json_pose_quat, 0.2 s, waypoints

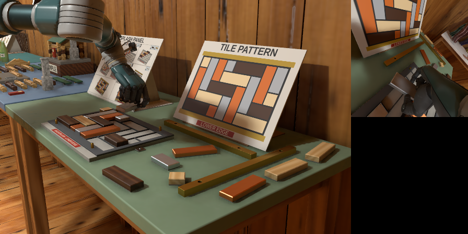R 362 -439 928, 2 13 -99, -11 -99 -13, 19, tips 17 23 107, 17 69 108, 7 45 62, -10 42 56, -22 41 51. Base. Camera -559 -1092 1232, 84 46 -29, 47 -88 -2
{"arm": {"position": [0.362, -0.439, 0.928], "rotation": [0.065, -0.996, 0.057, -0.008], "gripper": 0.019, "thumb": [0.017, 0.023, 0.107], "index": [0.017, 0.069, 0.108], "middle": [0.007, 0.045, 0.062], "ring": [-0.010, 0.042, 0.056], "little": [-0.022, 0.041, 0.051]}, "base": [0.000, 0.000, 0.000]}

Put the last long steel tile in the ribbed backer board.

{"arm": {"position": [0.313, -0.440, 0.924], "rotation": [0.084, -0.987, 0.135, -0.011], "gripper": 0.004, "thumb": [0.017, 0.035, 0.102], "index": [0.019, 0.057, 0.102], "ring": [-0.011, 0.042, 0.057], "little": [-0.021, 0.041, 0.052]}}
